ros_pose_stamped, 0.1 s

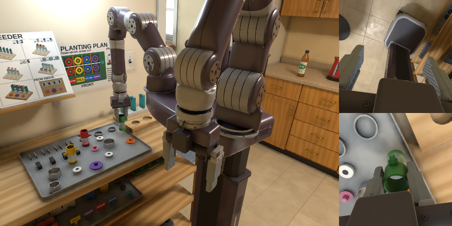R 99 -492 979, 0 0 -100, -98 20 -1, 35. L 279 255 1214, -1 0 -100, 29 -96 0, 94. Base. Camera 551 548 1538, -54 -73 -42, -81 58 3
right_pose: {position: {x: 0.0993, y: -0.4924, z: 0.9791}, orientation: {x: -0.634, y: 0.774, z: -0.003, w: 0.001}}
right_gripper: {position: 0.0351}
left_pose: {position: {x: 0.2787, y: 0.2555, z: 1.2140}, orientation: {x: -0.989, y: -0.148, z: 0.003, w: 0.001}}
left_gripper: {position: 0.0940}
base: {forward: 0.0000, left: 0.0000, turn_left: 0.000}

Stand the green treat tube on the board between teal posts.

right_pose: {position: {x: 0.0884, y: -0.5028, z: 0.9849}, orientation: {x: -0.699, y: 0.715, z: -0.002, w: -0.001}}
right_gripper: {position: 0.0253}
left_pose: {position: {x: 0.2788, y: 0.2550, z: 1.2141}, orientation: {x: -0.989, y: -0.148, z: 0.003, w: 0.001}}
